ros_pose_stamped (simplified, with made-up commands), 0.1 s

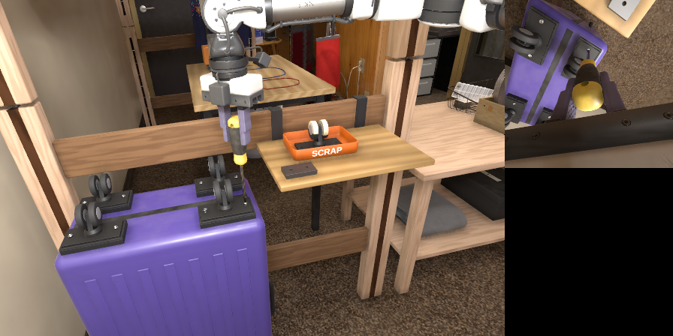R 807 -181 847, -1 0 -100, -97 26 1, 32. Base. Camera 568 364 1101, 32 -82 -48, -94 -32 -7
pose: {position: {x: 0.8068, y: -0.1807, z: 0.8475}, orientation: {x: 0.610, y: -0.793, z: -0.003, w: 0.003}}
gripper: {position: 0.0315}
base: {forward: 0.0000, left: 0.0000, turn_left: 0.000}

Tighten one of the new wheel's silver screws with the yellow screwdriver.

pose: {position: {x: 0.8089, y: -0.1816, z: 0.8455}, orientation: {x: 0.375, y: -0.927, z: 0.000, w: 0.005}}
gripper: {position: 0.0239}
